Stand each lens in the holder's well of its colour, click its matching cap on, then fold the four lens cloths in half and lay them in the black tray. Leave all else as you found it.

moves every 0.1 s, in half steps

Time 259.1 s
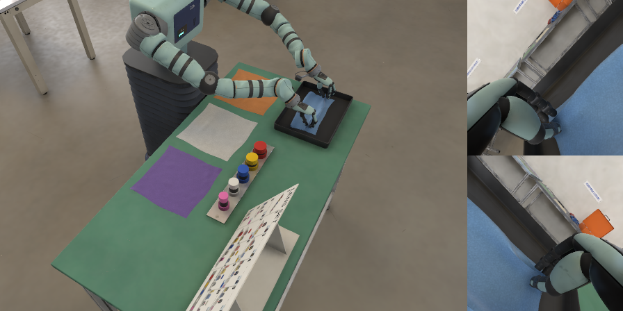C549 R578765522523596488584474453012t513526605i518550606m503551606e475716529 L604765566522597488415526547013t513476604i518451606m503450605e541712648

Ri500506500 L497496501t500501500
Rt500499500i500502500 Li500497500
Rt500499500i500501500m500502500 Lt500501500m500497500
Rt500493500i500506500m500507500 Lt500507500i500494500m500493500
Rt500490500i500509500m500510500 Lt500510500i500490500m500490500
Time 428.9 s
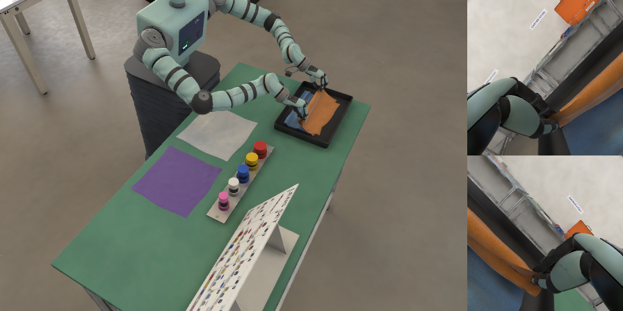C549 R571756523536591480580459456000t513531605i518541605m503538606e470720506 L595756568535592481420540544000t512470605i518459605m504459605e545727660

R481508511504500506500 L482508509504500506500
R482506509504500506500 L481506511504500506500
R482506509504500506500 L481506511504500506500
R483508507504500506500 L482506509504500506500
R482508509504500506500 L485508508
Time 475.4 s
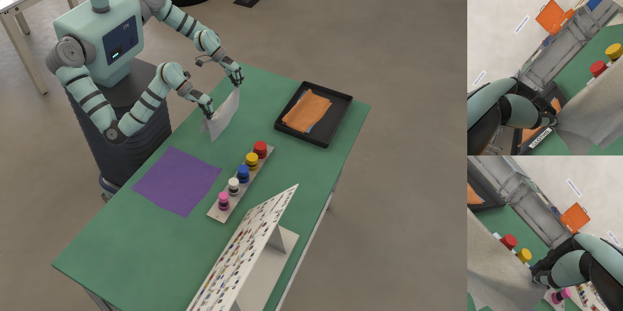C549 R477725493524596487584472454000t512534605i519538604m503542607e394731477 L502725539524596487416527546000t513464605i518453606m503458605e471727620

hold
hold
hold
hold
hold
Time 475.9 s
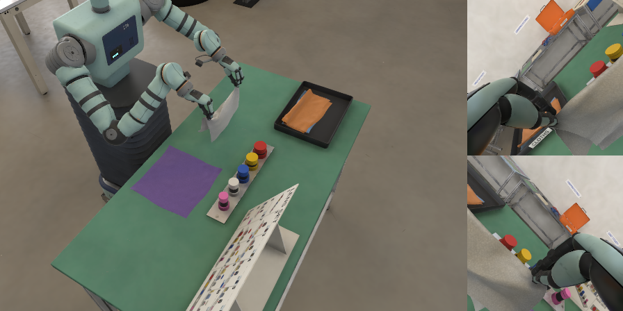C549 R477726493525596487584472454000t512534605i519538604m503542607e394731477 L502725539524596487416527546000t513464605i518453606m503458605e471727620

hold
hold
hold
hold
R500498500 L500498500499500497500
R504498497 L504498497
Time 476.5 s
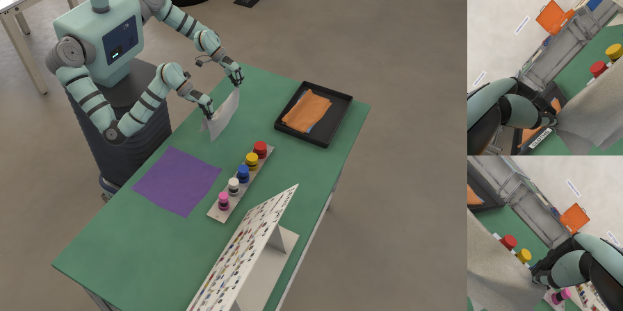C549 R478726493525596487584472454000t512534605i519538604m503542607e394731477 L502726538525596487416528546000t513464605i518453606m503458605e471727620

R510500494497500496500 L512500495497500496500
R515502492495500493500 L516502490496500494500
R519504489495500491500 L519504489495500491500
R522504486495500491500 L521506488494500490500
R522506486495500491500 L522506486494500490500
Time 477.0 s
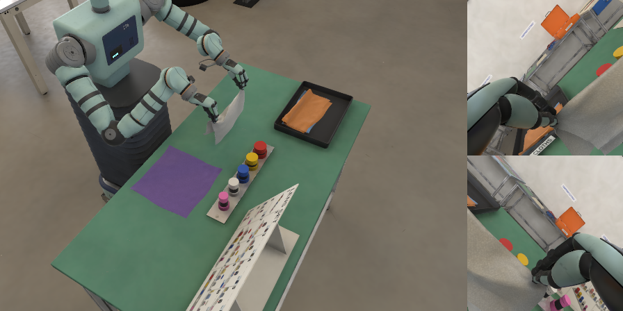C549 R483727490530594483582466455000t512534605i519538604m503542607e393730475 L508727536530594483418535545000t513464605i518453606m503458605e472726621

R520506487495498491500 L520506487495500491500
R516508490495498491500 L516508490495500491500
R510512494495500491500 L510512494495500493500
R503516499496500494500 L503516499496500494500
R497516501498500495500 L497518501e499502511
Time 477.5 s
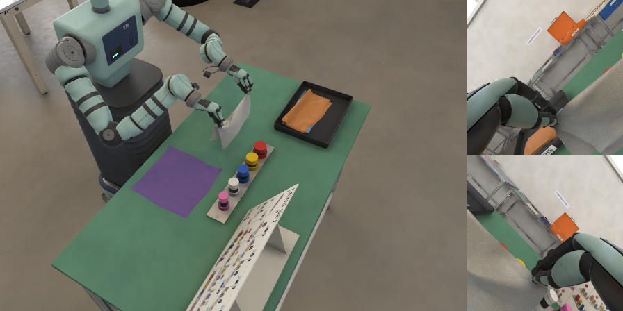C549 R487731487537591480580458457000t512534605i519538604m503543607e392730473 L512731533537591480420542543000t513464605i518453606m503458605e472727622

R492518503 L494518504499500497500
R488520505e487506496 L490518506
R487518509e488506497 L485518508498500499500
R484518510 L482518509
R481518511 L481520511
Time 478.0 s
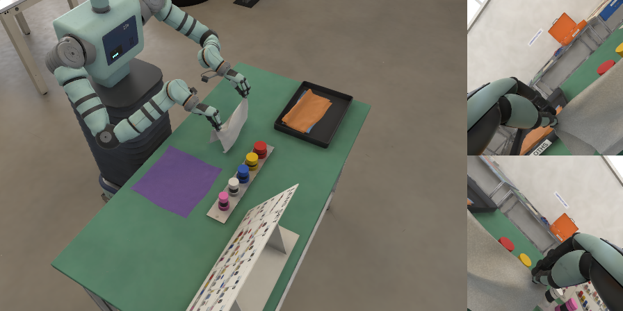C549 R485737489538590480579457457000t512534605i519538604m503543607e388732473 L509737535538590479421544543000t513464605i518453606m503458605e470730625

R480518510 L481518511
R480518510 L479518512501500503500
R479518512 L479516512
R479518512501500503500 L479516512
R479514512 L479516512502500501500
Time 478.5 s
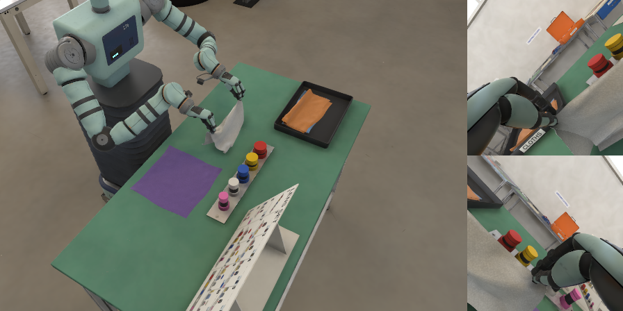C549 R479743492537591480580458457000t512534605i519538604m503543607e383736474 L504742538537590479420543543000t513464605i518453606m503458605e466734629

R478512514501500503500 L476514513503500504500
R475512515503500504500 L475512515
R473512514503500504500e488508503 L475512515503500504500
R474510516503500504500e488508503 L473510514503500504500e493506510
R474510516502500505500e488510507 L473510514503500504500
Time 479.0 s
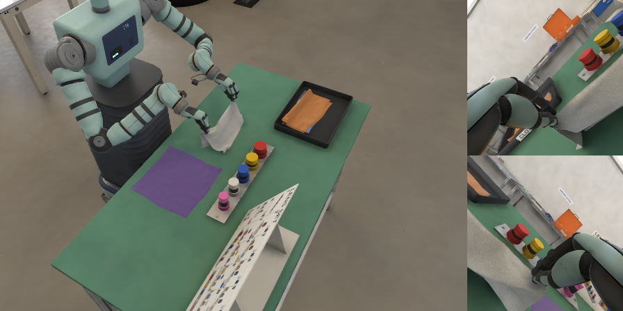C549 R473747495535592482581461456000t512534605i519538604m503542607e379740475 L498747541535592481419539544000t513464605i518453606m503458605e463737632

R475512515e486510506 L475510515503500504500
R475512515501500503500 L475510515503500504500
R473510514503500504500 L473512514502500505500
R475510515503500504500 L473510514
R475512515502500505500 L475510515503500504500
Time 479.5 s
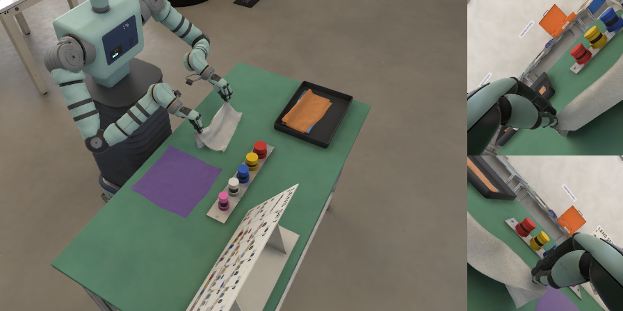C549 R466750499532593483582464456000t512534605i519538604m503542607e374743478 L491750545531593483418536545000t513464605i518453606m503458605e459740635

R476510513502500505500 L478512514505500504500
R476510513503500504500 L478512514503500504500
R476512513503500504500 L476512513503500504500
R478512514502500505500 L476512513502500505500
R478512514502500505500e491506505 L476510513502500505500e491506509
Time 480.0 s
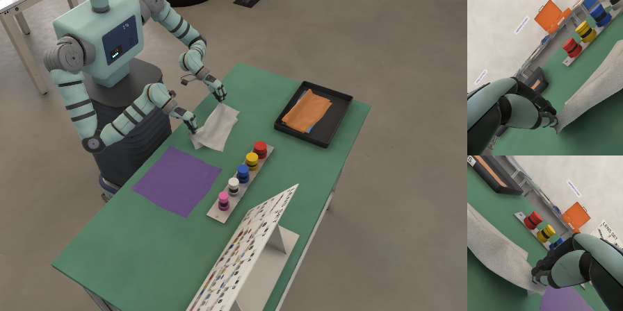C549 R460754503527595485584469455000t512534605i519538604m503542607e370746480 L484755548527595485416531545000t513464605i518453606m503458605e455742637

R476512513502500505500e488506503 L478510514503500504500e493504510
R479512512503500504500e486508506 L480512515503498504500e489506508
R480510513505500504500e488506507 L479512512502500505500
R481512511e490506506 L480512510504500506500
R482512509502500505500e490506506 L482512509
